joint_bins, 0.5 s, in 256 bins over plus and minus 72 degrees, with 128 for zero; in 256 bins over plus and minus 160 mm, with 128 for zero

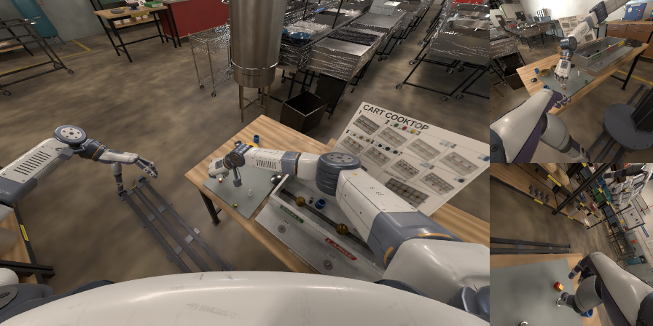R joints 63 7 -94 65 82 -34 -45, 556 121 867, 26 2 -97, -7 100 0, 17, tips 15 24 124, 15 69 126, 7 44 74, -10 40 66, -22 39 59. L joints 38 67 -43 77 119 -87 -52, 442 391 1012, -44 -23 -87, -47 88 0, 96, tips 15 12 123, 21 -106 124, 4 -106 125, -13 -107 122, -28 -104 102. Torso joints 819. Base. Head 0 52. Camera 125 0 1524, 62 0 -79, 0 -100 0

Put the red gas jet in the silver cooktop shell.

121 124 129 118 129 132 121 17 128 134 128 128 121 128 128 128 128 128 128 128 128 128 128 128 128 128 128 128 128 128 255 128 128 128 128 128 128 128 128 128 128 128 128 128 128 128 128 128 128 128 128 128
